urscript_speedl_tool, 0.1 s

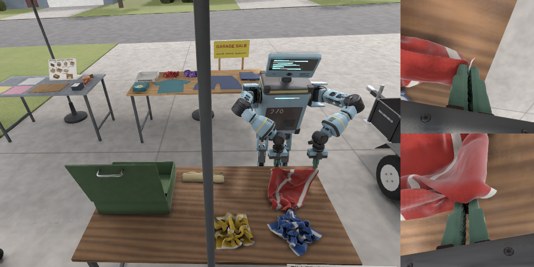R 450 1099 1204, 0 99 -15, -100 0 4, 6. L 698 1096 1193, 1 99 -15, 100 -2 -6, 2. Base. Camera 1265, -3 56 83, 100 5 0

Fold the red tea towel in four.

speedl(in_tool([-0.145, -0.001, 0.123, -0.01, -0.19, 0.00]), a=5) # right
rq_move(246) # right
speedl(in_tool([0.140, -0.005, 0.118, 0.01, 0.22, 0.00]), a=5) # left
rq_move(255) # left
set_base([0.000, 0.000, 0.00])
